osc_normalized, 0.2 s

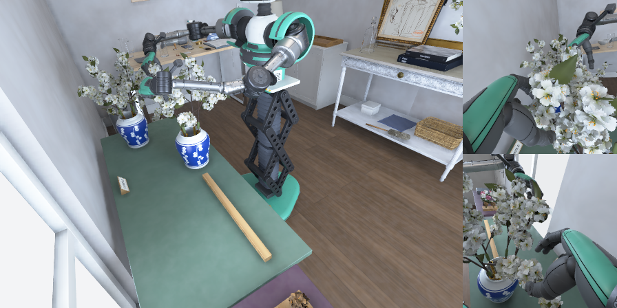R 500 -205 1208, -19 47 -87, 72 66 20, 58, tips 15 10 124, 24 80 126, 6 86 125, -10 41 60, -22 40 54. L 585 35 1217, -25 -57 -79, -50 77 -40, 68, tips 15 -5 125, 24 -89 125, 6 -89 125, -10 -40 66, -21 -39 59. Base. Camera 786 1019 1591, -37 -71 -60, -85 52 -9

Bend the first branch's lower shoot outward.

[0.020, -0.056, 0.104, 0.000, 0.000, 0.000, -0.44, 0.000, -0.009, 0.000, 0.000, 0.019, 0.000, 0.000, 0.000, 0.000, 0.000, 0.000, 0.006, 0.002, -0.004, 0.019, -0.010, 0.099, -0.016, -0.132, -0.007, 0.066, -0.42, 0.000, 0.000, 0.000, 0.000, 0.000, 0.000, 0.000, 0.000, 0.000, 0.000, 0.000, 0.000, 0.000, 0.000, 0.000, 0.000, 0.000, 0.000]
